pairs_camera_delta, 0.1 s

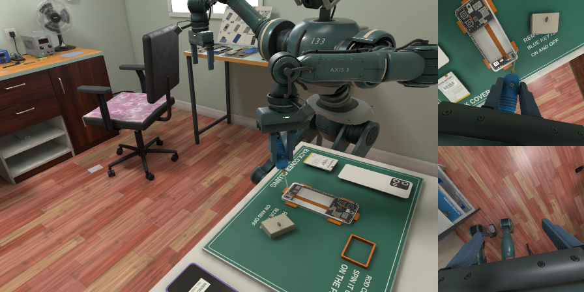R -62 -319 1172, 5 87 49, -54 -39 75, 110. L 150 25 727, 6 91 41, -99 12 -11, 29. Base. Camera 492, -5 -87 -49

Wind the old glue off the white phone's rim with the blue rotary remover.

R: position x=+0 y=+0 z=+0 rotation rx=+0.0 ry=+0.0 rz=+0.1 | L: position x=+28 y=-22 z=+35 rotation rx=+0.4 ry=+0.1 rz=-0.3 grip=-29 | base forward=+0 left=+0 turn_left=+0.0
